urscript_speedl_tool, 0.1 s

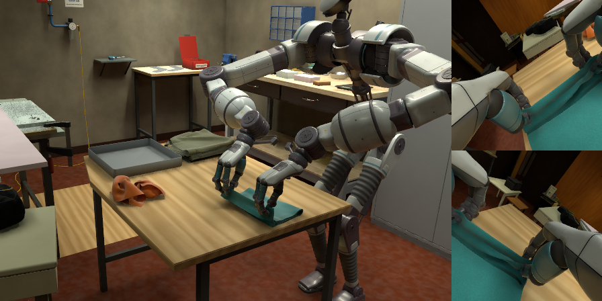R 26 596 1399, -10 99 -10, -71 -14 -69, 4, tips 23 49 152, 30 72 155, 6 73 154. L 146 598 1250, -12 99 -8, 84 15 53, 0, tips 22 -53 151, 29 -74 154, 6 -70 153. Base. Camera 1372, 1 31 95, 100 -3 0

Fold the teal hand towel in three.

speedl(in_tool([0.002, -0.021, -0.018, -0.21, 0.00, -0.08]), a=5) # right
rq_move(255) # right
set_thumb([0.000, 0.000, 0.000]) # right
set_index([0.000, 0.000, 0.000]) # right
set_middle([0.000, 0.000, 0.000]) # right
speedl(in_tool([-0.004, 0.024, -0.028, 0.20, -0.01, 0.01]), a=5) # left
rq_move(255) # left
set_thumb([0.000, 0.000, 0.000]) # left
set_index([0.000, 0.000, 0.000]) # left
set_middle([0.000, 0.000, 0.000]) # left
set_base([0.000, 0.000, 0.00])
